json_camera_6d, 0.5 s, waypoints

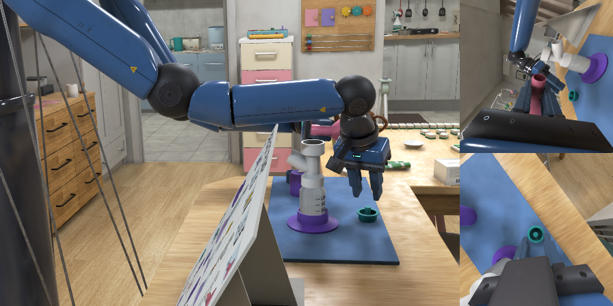R 276 75 1061, 25 79 56, 84 11 -54, 30. L 210 -50 1176, 8 17 -98, -6 98 17, 23. Base. Camera 1255, -3 -97 -26
{"right": {"position": [0.276, 0.075, 1.061], "rotation": [0.485, -0.607, 0.630, 0.837, 0.114, -0.535], "gripper": 0.030}, "left": {"position": [0.210, -0.050, 1.176], "rotation": [-0.995, -0.041, -0.093, -0.057, 0.984, 0.169], "gripper": 0.023}, "base": [0.000, 0.000, 0.000]}

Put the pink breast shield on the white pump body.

{"right": {"position": [0.275, 0.075, 1.061], "rotation": [0.485, -0.607, 0.630, 0.837, 0.114, -0.535], "gripper": 0.030}, "left": {"position": [0.152, -0.083, 1.112], "rotation": [-0.526, 0.838, 0.148, 0.839, 0.539, -0.073], "gripper": 0.017}, "base": [0.000, 0.000, 0.000]}
